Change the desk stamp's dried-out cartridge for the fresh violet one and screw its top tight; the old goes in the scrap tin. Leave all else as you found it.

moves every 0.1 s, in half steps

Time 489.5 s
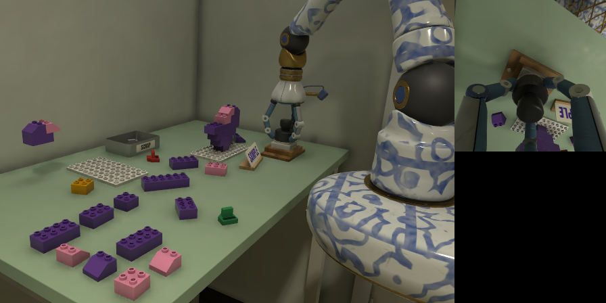C517 R545567511500600500434500424049t500467646i529515646m472517646e578450459

R498500501501614502500
R499500503503612501500i471487486m528485486
R499500503500612500500
R499500503500612500500
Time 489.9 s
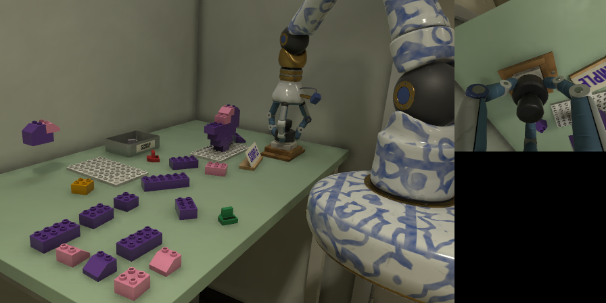C517 R545567511500600499400500496049t500467646i529515646m472517646e573449457

R501500502500612500500t500521492i470487486m528484486
R501500502501612502500
R501500502501612502500
R501500502502612499500
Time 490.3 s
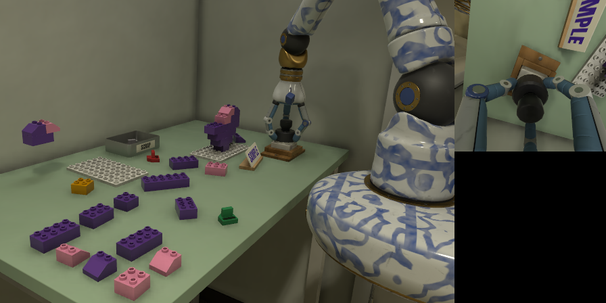C517 R545567511500600500429500570049t500467646i528516646m472516646e568449455

R501500502500612500500
R503500501500612500500
R503500501500612500500
R502500499502612499500
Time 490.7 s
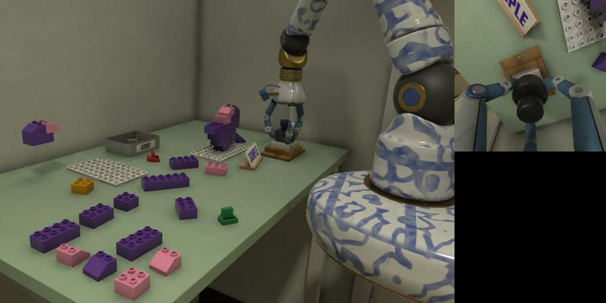C517 R546567511500600499502501600049t500467646i528516646m472516646e563450453

R502500499502612499500
R502500499500614500500
R502500499501614502500
R501500497501612502500e482502491
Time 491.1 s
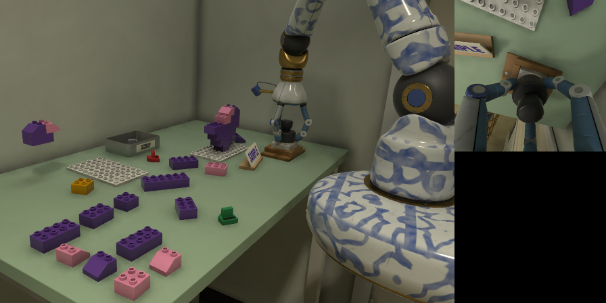C517 R546567511500600500575500566049t500467646i528516646m472516646e558450451

R501500497500612500500
R499500498500612500500
R499500498500612500500
R499500498500612500500i470488486m529485486
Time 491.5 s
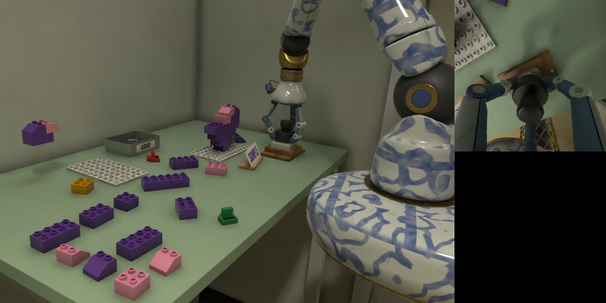C517 R546567511500600500600500490049t500468646i528516646m472516646e552452448

R499500498500612500500
R498500497500608500500
R496500498500590500500
R497500499500570500500
